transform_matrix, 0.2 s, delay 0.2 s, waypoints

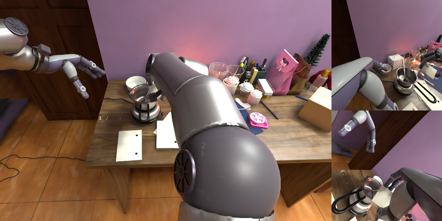R 721 16 207, 32 12 -94, 66 68 31, 56, tips 16 14 137, 26 88 138, 6 85 138, -11 28 71. L 663 232 234, 6 -59 -81, -99 -10 0, 106, tips 17 12 136, 28 -115 137, 6 -116 138, -18 -116 134. Camera 215 -134 634, 68 16 -71, 25 -97 2
right matrix: -0.678 0.663 0.318 0.721 0.722 0.682 0.117 0.016 -0.139 0.309 -0.941 0.207; gripper: 0.056; thumb: 0.016 0.014 0.137; index: 0.026 0.088 0.138; middle: 0.006 0.085 0.138; ring: -0.011 0.028 0.071
left matrix: 0.087 -0.995 0.059 0.663 -0.803 -0.105 -0.587 0.232 0.590 0.004 -0.808 0.234; gripper: 0.106; thumb: 0.017 0.012 0.136; index: 0.028 -0.115 0.137; middle: 0.006 -0.116 0.138; ring: -0.018 -0.116 0.134

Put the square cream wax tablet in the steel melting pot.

right matrix: -0.733 0.462 0.499 0.755 0.599 0.787 0.151 0.078 -0.323 0.410 -0.853 0.201; gripper: 0.042; thumb: 0.017 0.026 0.136; index: 0.025 0.081 0.138; middle: 0.005 0.080 0.137; ring: -0.011 0.027 0.072
left matrix: 0.092 -0.993 0.079 0.738 -0.718 -0.121 -0.686 0.238 0.690 0.006 -0.723 0.176; middle: 0.005 -0.116 0.138
